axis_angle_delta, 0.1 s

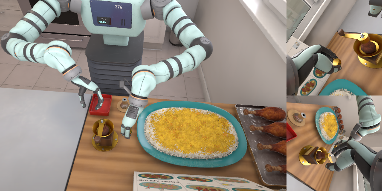R 549 -17 181, 46 1 -89, 4 100 3, 34, tips 13 16 104, 18 63 105, 4 63 105. L 614 126 133, 0 0 -100, -96 28 0, 17, tips 12 -24 104, 19 -55 106, 3 -54 105. Base. Camera 968 152 728, -66 3 -75, -4 100 7

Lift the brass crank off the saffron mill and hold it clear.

right position: 0.9 3.3 -0.7; rotation: 0.18 -0.98 -0.10 0.6; gripper: 3.4; thumb: 0.0 -0.1 0.0; index: 0.0 0.0 0.0; middle: 0.0 -0.1 0.0
left position: 0.1 0.1 -4.5; rotation: 0.00 0.01 -1.00 8.5; gripper: 0.3; thumb: 0.3 -1.6 -0.5; index: -0.2 1.2 -0.3; middle: 0.0 0.5 -0.2
base: 0.0 0.0 0.0
